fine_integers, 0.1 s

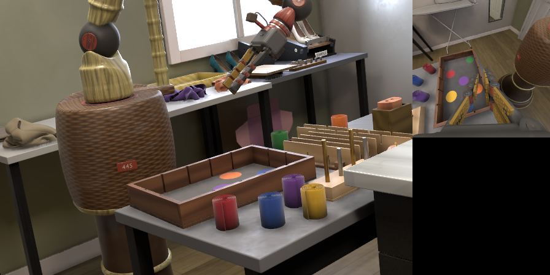R 447 296 244, 7 -77 -64, -100 -8 -2, 13. Camera 2051 -202 498, -95 24 -23, 27 95 -14
44687,29612,24361,17692,-16591,8542,1291

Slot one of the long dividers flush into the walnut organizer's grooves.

45015,32957,22969,17057,-18287,7236,1285
